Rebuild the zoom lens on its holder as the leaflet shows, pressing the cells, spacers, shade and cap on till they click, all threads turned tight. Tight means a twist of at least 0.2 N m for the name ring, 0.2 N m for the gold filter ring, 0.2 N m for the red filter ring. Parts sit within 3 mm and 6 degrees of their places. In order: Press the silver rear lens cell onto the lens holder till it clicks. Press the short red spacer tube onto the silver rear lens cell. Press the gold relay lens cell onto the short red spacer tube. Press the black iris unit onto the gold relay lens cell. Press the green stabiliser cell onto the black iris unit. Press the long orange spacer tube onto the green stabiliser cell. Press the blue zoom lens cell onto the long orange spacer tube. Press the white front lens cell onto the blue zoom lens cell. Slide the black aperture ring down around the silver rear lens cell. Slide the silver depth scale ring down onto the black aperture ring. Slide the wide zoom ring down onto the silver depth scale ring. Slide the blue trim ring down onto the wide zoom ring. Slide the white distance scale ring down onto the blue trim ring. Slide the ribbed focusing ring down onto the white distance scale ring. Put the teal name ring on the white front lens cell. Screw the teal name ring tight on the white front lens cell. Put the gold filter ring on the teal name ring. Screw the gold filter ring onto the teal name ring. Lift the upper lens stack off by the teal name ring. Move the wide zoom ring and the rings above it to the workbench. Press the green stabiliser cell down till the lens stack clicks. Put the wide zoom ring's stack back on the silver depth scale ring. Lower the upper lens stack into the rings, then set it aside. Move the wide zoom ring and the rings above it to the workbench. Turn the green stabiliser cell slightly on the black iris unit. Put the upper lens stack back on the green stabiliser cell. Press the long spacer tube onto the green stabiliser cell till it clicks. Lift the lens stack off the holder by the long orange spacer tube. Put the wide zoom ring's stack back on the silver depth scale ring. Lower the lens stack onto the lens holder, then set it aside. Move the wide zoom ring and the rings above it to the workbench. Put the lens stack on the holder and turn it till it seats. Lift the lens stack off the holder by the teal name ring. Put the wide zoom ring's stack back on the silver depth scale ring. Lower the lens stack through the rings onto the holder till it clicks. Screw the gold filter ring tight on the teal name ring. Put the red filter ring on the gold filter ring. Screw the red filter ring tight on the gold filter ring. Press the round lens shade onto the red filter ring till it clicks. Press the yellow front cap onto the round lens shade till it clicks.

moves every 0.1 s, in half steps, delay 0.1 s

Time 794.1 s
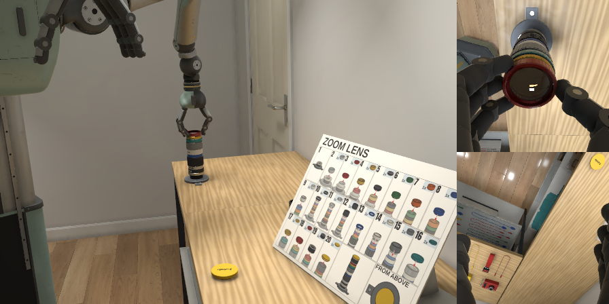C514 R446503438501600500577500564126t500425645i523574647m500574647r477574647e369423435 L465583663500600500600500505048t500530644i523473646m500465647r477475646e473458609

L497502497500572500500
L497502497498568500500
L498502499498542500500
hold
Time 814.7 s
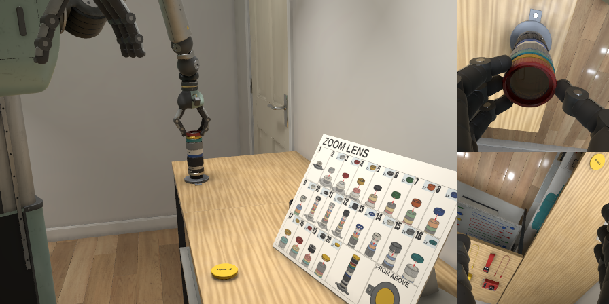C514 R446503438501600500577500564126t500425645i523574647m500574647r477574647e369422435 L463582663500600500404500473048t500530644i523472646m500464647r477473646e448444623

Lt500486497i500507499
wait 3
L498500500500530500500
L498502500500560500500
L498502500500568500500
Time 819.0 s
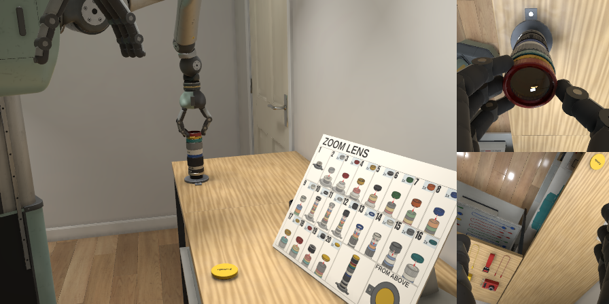C514 R446503438501600500577500564126t500425645i523574647m500574647r477574647e369422435 L464583663500600501600500502048t500530645i523473646m500465647r477475645e474458609

L498502499500562500500
L498502499500548500500
L498502499500532500500
L498502499500524500500
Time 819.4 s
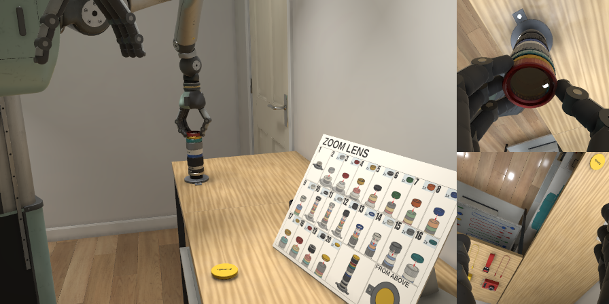C514 R446503438501600500577500564126t500425645i523574647m500574647r477574647e369422435 L464583663500600500593500464048t500530645i523473646m500465647r477475646e475459608

L498502499498524500500
L498502499498524500500
L498502499500520500500
L498502499500512500500
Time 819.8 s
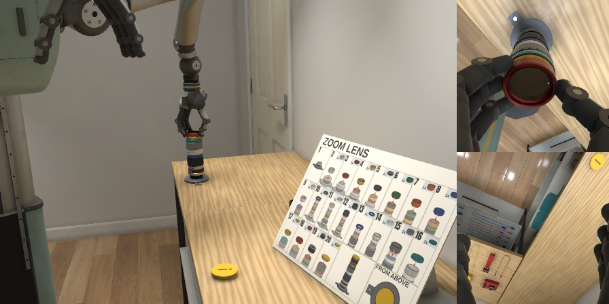C514 R446503438501600500577500564126t500425645i523574647m500574647r477574647e369422435 L464583662500600500586500448048t500530645i523473646m500465647r477475646e476460608

hold
L498502500500502500500
hold
hold
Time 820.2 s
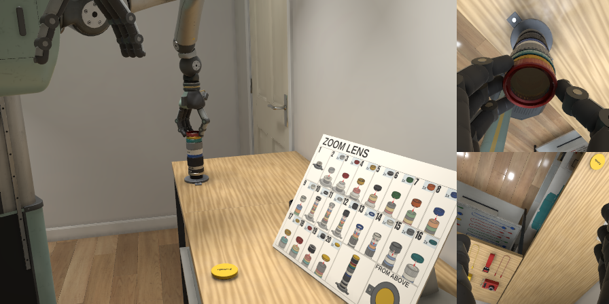C514 R446503438501600500577500564126t500425645i523574647m500574647r477574647e369422435 L464583662500600500583500445048t500530645i523473646m500465647r477475646e476460607

hold
hold
L496502499500530500500
L495502497500560498500
L496504499500572500500
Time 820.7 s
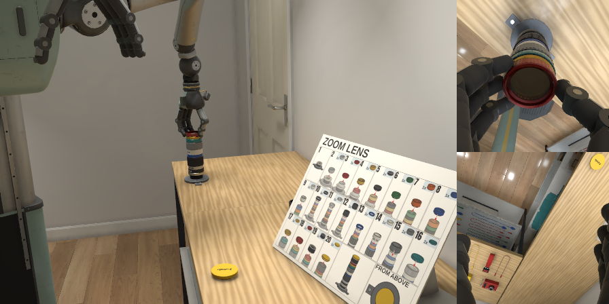C514 R446503438501600500577500564126t500425645i523574647m500574647r477574647e369422435 L464583662500600500574500433048t500530645i523473646m500465647r477475646e476461607

L496504499500570500500
L496502499498552500500
L498498500500474500500
hold
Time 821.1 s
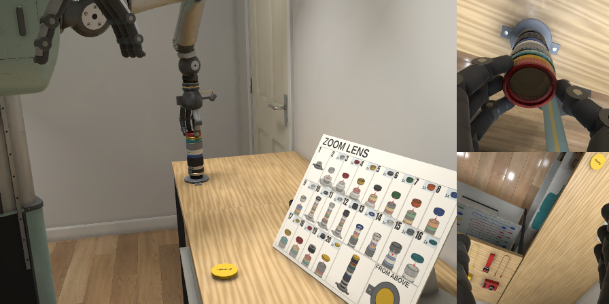C514 R446503438501600500577500564126t500425645i523574647m500574647r477574647e369422435 L463583662500600500544500410048t500530645i523473646m500465647r477475646e477462607

L498500500
hold
hold
Lt500493499i500503500m500508499r500501500
Lt500501500i500501500m500501500r500501500
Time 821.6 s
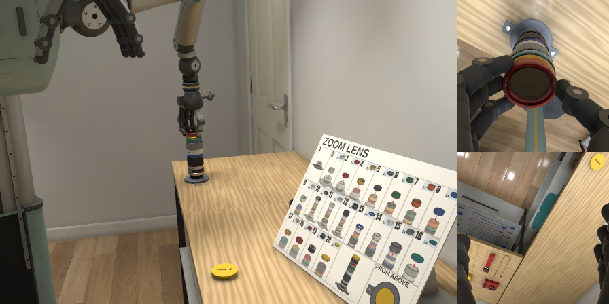C514 R446503438501600500577500564126t500425645i523574647m500574647r477574647e369422435 L464583662500600500558500418048t500531645i523473646m500465647r477475646e477462607

Li500499500m500499500r500499500
hold
Lt500501500i500499500m500499500r500498500
Li500499500m500499500r500498500
Lt500505500i500494500m500495500r500494500
Lt500509500i500488500m500492500r500487500
Lt500508500m500494500r500489501
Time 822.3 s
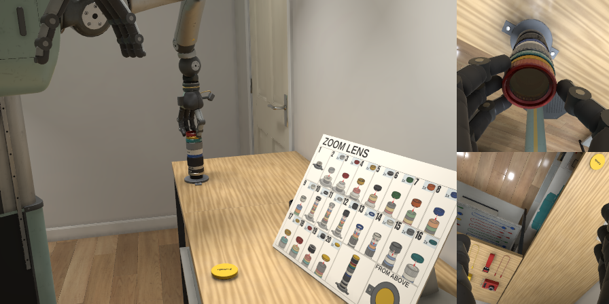C514 R446503438501600500577500564126t500425645i523574647m500574647r477574647e369422435 L464583662500600500558500418056t500534645i523469646m500461647r477470646e477462607

Lt500505500i500494500m500498499
Lr500498500
L496494501t500503500i500498500r500498500
L496482501t500506500i500495500m500496500r500495500
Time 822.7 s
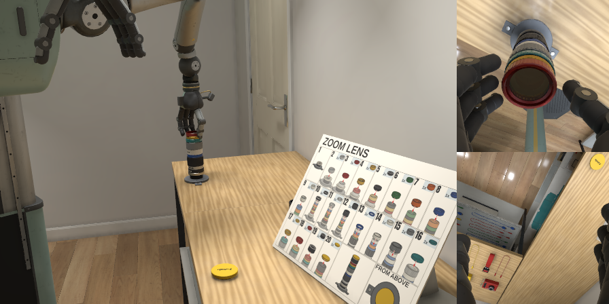C514 R446503438501600500577500564126t500425645i523574647m500574647r477574647e369422435 L464583662500600500558500418065t500540645i523461646m500457646r477461647e477462607

L498470500t500508500i500493500m500494500r500492500
L498468499t500506500m500495500r500494500
L496472499m500499500
L496482499
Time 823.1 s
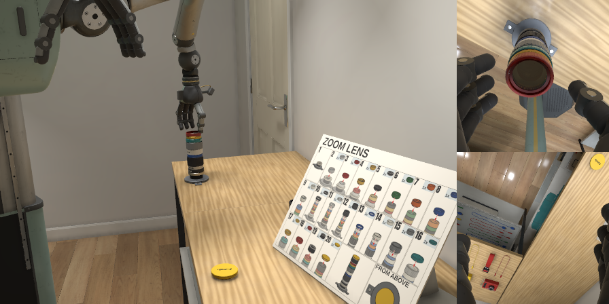C514 R446503438501600500577500564126t500425645i523574647m500574647r477574647e369422435 L464578662500600501558501418076t500546645i523455646m500453646r477455647e477458605

hold
hold
hold
hold
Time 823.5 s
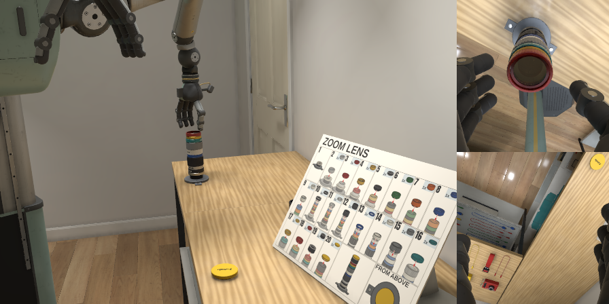C514 R446503438501600500577500564126t500425645i523574647m500574647r477574647e369422435 L464576662500600501558501418077t500548645i523454646m500453646r477454647e477457604

hold
L496498501e490490509
Le480476513
Le475470516
Le473472517
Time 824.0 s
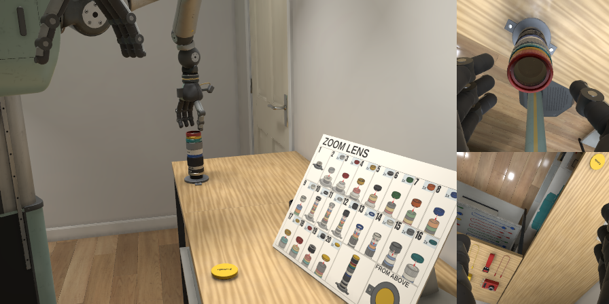C514 R446503438500600500577500564126t500425645i523574647m500574647r477574647e369422435 L464576662500600500558500418077t500548645i523454646m500453646r477454647e475454606

Le471472517
L496500499e469474518
Le469474518
Le465474519
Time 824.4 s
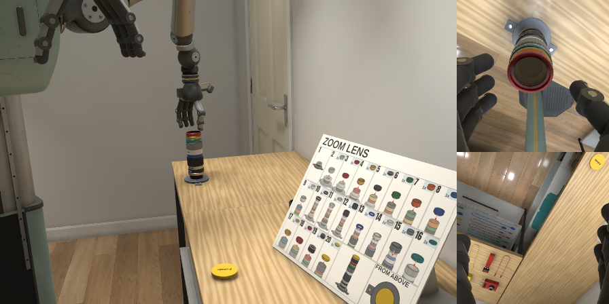C514 R446502438501600500577500564126t500425645i523574647m500574647r477574647e369422435 L464576662500600501558500418077t500548645i523454646m500453646r477454647e468448610

Le464478521
Le464482521
L496498501e462484521
Le458486522
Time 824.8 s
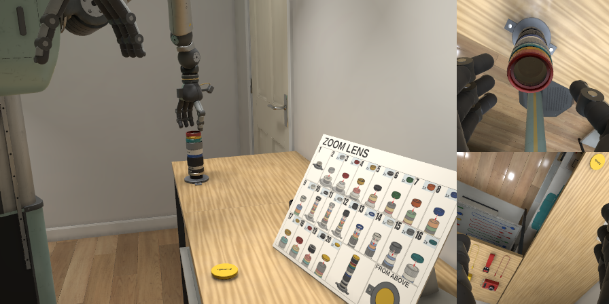C514 R446502438500600500577500564126t500425645i523574647m500574647r477574647e369422435 L464576662500600501558501418077t500548645i523454646m500453646r477454647e460443614

L496500499e467492518
Le484498510
hold
hold
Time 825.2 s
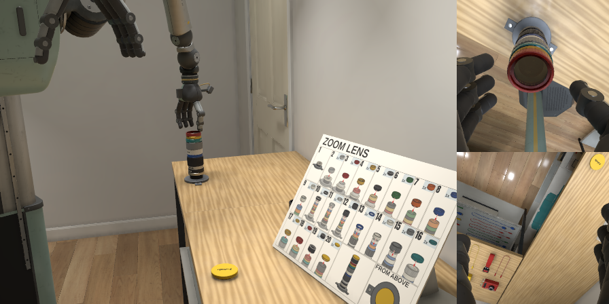C514 R446502438501600500577500564126t500425645i523574647m500574647r477574647e369422435 L463576662500600501558501418077t500548645i523454646m500453646r477454647e453440618

L514474482
L534456461498500500500
L554468440
L570494422
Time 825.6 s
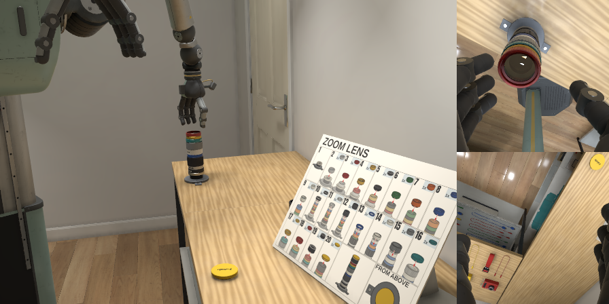C514 R446502438500600500577500564126t500425645i523574647m500574647r477574647e369422435 L467572658500600500558501418077t500548645i523454646m500453646r477454647e454435614

L577516416
L575530418
L576538420e528526495
L573540419
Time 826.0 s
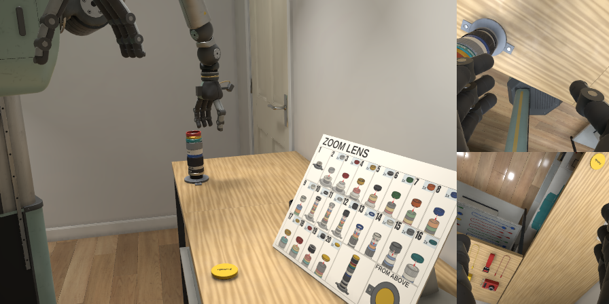C514 R446503437501600500577500564126t500425645i523574647m500574647r477574647e369422435 L484574641499600500558501418077t500548645i523454646m500453646r477454647e460435609

L573540419
L573540419
L573540419
L573542419
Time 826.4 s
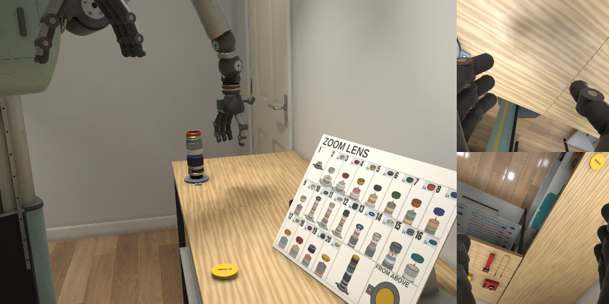C514 R446502438501600500577500564126t500425645i523574647m500574647r477574647e369422435 L501583623499600500558500418077t500548645i523454646m500453646r477454647e467442608

L573542419
L571540419
L573540419
L571540419
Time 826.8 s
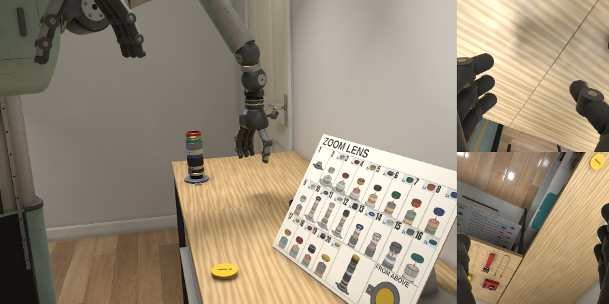C514 R446503438501600500577500564126t500425645i523574647m500574647r477574647e369422435 L518593604499600499558500418077t500548645i523454646m500453646r477454647e475456607

L575542416501502498500
L577540418
L572538423
L561538430e508654457
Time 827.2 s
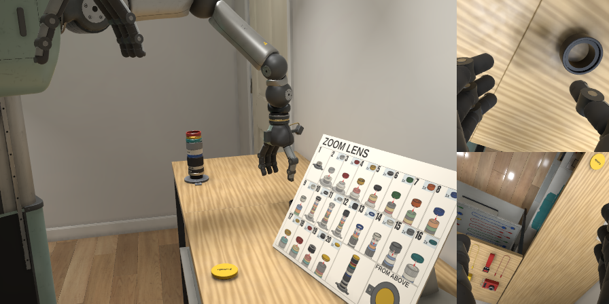C514 R446503438501600500577500564126t500425645i523574647m500574647r477574647e368422435 L535602587500600500557500418077t500548645i523454646m500453646r477454647e480480606

L537542450
L521540466
L504526489
hold
